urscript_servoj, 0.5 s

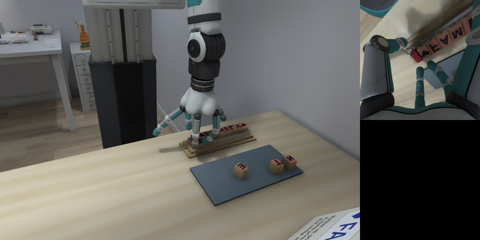R joints -23 58 108 -1 14 13, 483 177 57, 0 -1 -100, 98 17 0, 52, tips 0 -53 147, 111 -36 130, 14 20 148, -14 20 148, -111 -36 130. Torso joints 868. Camera 995 -22 441, -82 23 -52, 25 97 4
servoj([-0.3958, 1.0042, 1.8871, -0.0124, 0.2519, 0.2336])
rq_move(171)
set_thumb([0.000, -0.053, 0.147])
set_index([0.111, -0.036, 0.130])
set_middle([0.014, 0.020, 0.148])
set_ring([-0.014, 0.020, 0.148])
set_little([-0.111, -0.036, 0.130])
set_torso([0.868])

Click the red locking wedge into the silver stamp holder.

servoj([-0.3997, 0.7681, 2.0195, -0.0087, 0.3561, 0.2337])
rq_move(144)
set_index([0.112, -0.036, 0.129])
set_middle([0.021, 0.030, 0.147])
set_ring([-0.022, 0.030, 0.147])
set_little([-0.112, -0.036, 0.129])
